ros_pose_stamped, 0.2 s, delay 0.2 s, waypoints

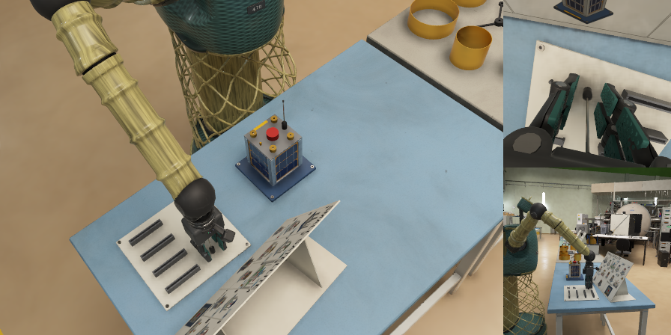R 756 -457 919, 0 0 -100, 18 -98 0, 34. Base. Camera 1339 -561 2056, -53 22 -82, 49 87 -8
pose: {position: {x: 0.7563, y: -0.4574, z: 0.9193}, orientation: {x: -0.996, y: -0.090, z: 0.001, w: 0.000}}
gripper: {position: 0.0342}
base: {forward: 0.0000, left: 0.0000, turn_left: 0.000}

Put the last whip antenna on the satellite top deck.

pose: {position: {x: 0.7563, y: -0.4574, z: 0.9153}, orientation: {x: -0.996, y: -0.093, z: 0.001, w: 0.001}}
base: {forward: -0.0001, left: 0.0001, turn_left: 0.000}
